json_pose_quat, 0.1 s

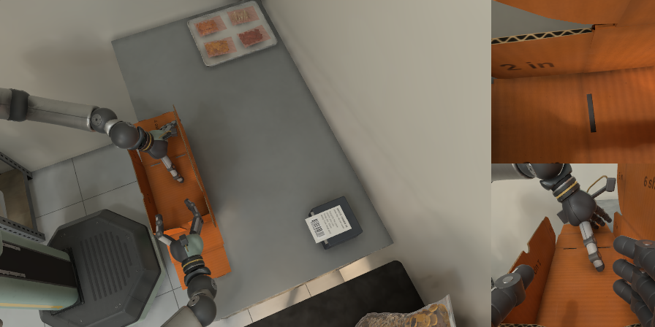R 464 -95 861, -1 99 -11, 100 1 2, 73, tips 0 -46 145, 23 45 147, 0 45 147, -23 46 146. L 539 131 766, 54 -6 -84, -20 -98 -6, 126, tips 0 102 125, 23 -102 129, 0 -102 129, -23 -103 128. Base. Camera 546 -430 1929, 14 35 -93, 92 -39 0
{"right": {"position": [0.464, -0.095, 0.861], "rotation": [0.468, -0.521, -0.534, -0.474], "gripper": 0.073, "thumb": [0.000, -0.046, 0.145], "index": [0.023, 0.045, 0.147], "middle": [0.000, 0.045, 0.147], "ring": [-0.023, 0.046, 0.146]}, "left": {"position": [0.539, 0.131, 0.766], "rotation": [0.001, -0.953, 0.104, -0.284], "gripper": 0.126, "thumb": [0.000, 0.102, 0.125], "index": [0.023, -0.102, 0.129], "middle": [0.000, -0.102, 0.129], "ring": [-0.023, -0.103, 0.128]}, "base": [0.000, 0.000, 0.000]}

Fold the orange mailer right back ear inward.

{"right": {"position": [0.464, -0.096, 0.851], "rotation": [0.448, -0.498, -0.555, -0.494], "gripper": 0.066, "thumb": [0.000, -0.042, 0.145], "index": [0.023, 0.040, 0.147], "middle": [0.000, 0.040, 0.147], "ring": [-0.023, 0.041, 0.146]}, "left": {"position": [0.535, 0.132, 0.745], "rotation": [0.017, -0.951, 0.126, -0.283], "thumb": [0.000, 0.085, 0.137], "ring": [-0.023, -0.085, 0.140]}}
